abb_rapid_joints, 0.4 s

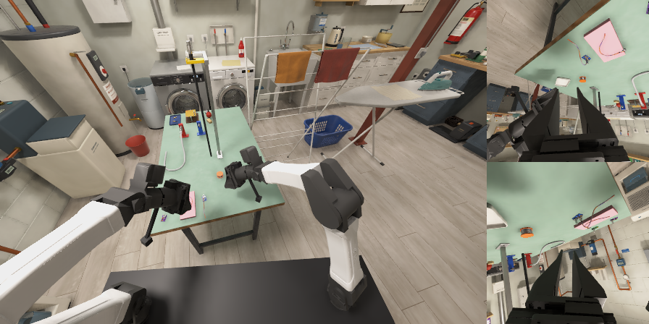R joints 31 32 98 2 59 -2, 464 41 894, 29 77 -57, -78 54 32, 17. L joints 16 -21 130 33 78 -4, 330 188 965, 52 -37 -77, 45 88 -13, 30. Camera 34 -5 1507, 68 -4 -73, -6 -100 0
T_ROB_R: MoveAbsJ [30.8,31.6,98.1,1.8,59.5,-1.6], vmax, fine, tool0;
T_ROB_R: g_MoveTo 17.3;
T_ROB_L: MoveAbsJ [15.9,-20.8,130.1,33.0,77.5,-4.1], vmax, fine, tool0;
T_ROB_L: g_MoveTo 29.5;

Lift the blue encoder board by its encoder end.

T_ROB_R: MoveAbsJ [35.1,50.2,69.3,19.6,54.2,-27.5], vmax, fine, tool0;
T_ROB_L: MoveAbsJ [20.8,-25.3,137.0,20.9,79.5,-11.6], vmax, fine, tool0;
